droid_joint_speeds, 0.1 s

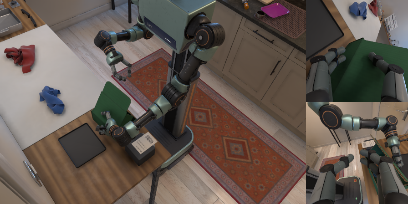R joints -19 4 130 70 -95 28, 319 -36 281, 2 91 -42, 99 -8 -12, 14, tips 0 -16 145, 12 15 146, -12 15 147. L joints 20 -3 59 57 -85 47, 517 7 104, -4 -86 -50, -55 -40 73, 56, tips 0 37 145, 12 -36 147, -12 -36 147. Torso joints 921. Base. Camera 844 721 1281, -42 -43 -80, -77 64 5

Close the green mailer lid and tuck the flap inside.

[0.29, -0.37, -0.25, -0.27, -0.42, -0.35, 0.89, 0.000, 0.000, 0.000, 0.000, 0.000, 0.000, 0.000, 0.000, 0.000, -0.01, 0.00, 0.02, 0.00, 0.00, 0.01, 0.55, 0.000, 0.000, 0.000, 0.000, 0.000, 0.000, 0.000, 0.000, 0.000, 0.000, 0.000, 0.000, 0.00]
